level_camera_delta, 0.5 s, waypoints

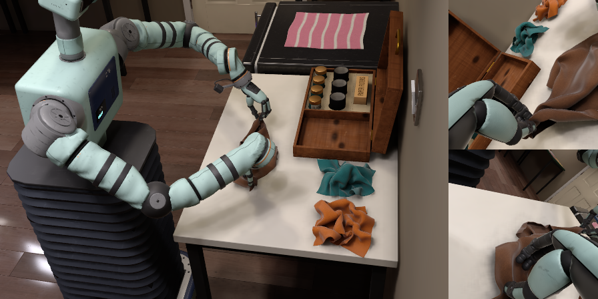R -38 1069 1192, 0 100 0, -23 0 97, 28, tips 13 19 104, 18 60 105, 3 60 105. L 7 1016 1419, 0 100 0, -89 0 45, 0, tips 13 -35 103, 16 -47 105, 4 -46 104. Base. Camera 1087, -6 62 78, 100 10 0

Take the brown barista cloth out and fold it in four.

R500503499t500500500i500500500 L500500500t504475487i500519491m501507497 B500500500
